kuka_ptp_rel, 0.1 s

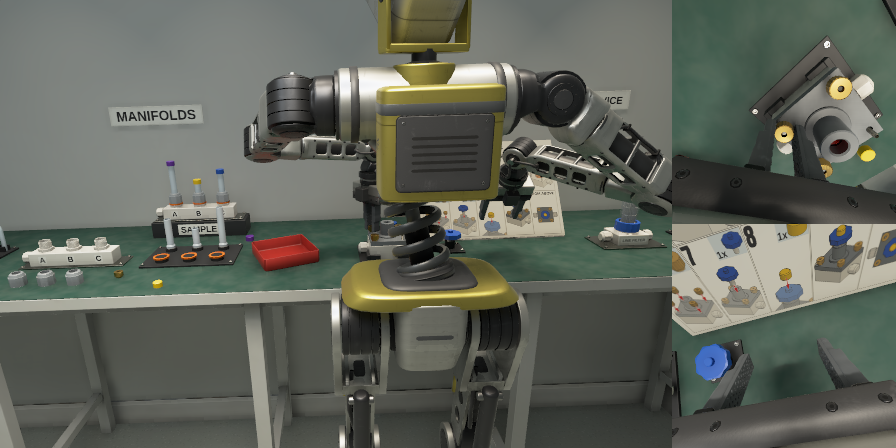R joints 0 55 -18 132 -150 79 45, 391 -279 105, 52 -1 -85, -2 -100 0, 76. L joints 71 24 -91 95 -108 84 17, 417 57 74, -1 0 -100, -82 -57 0, 21. Torso joints 481. Base. Camera -751 155 451, 95 0 -30, -1 -100 -3

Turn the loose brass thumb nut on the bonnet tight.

R: PTP_REL {A1 -0.07, A2 0.05, A3 0.05, A4 0.04, A5 0.01, A6 -0.04, A7 0.02}
L: PTP_REL {A1 0.83, A2 -0.02, A3 -1.08, A4 0.17, A5 0.58, A6 -0.73, A7 -12.25}
L: GRIP(14.5)
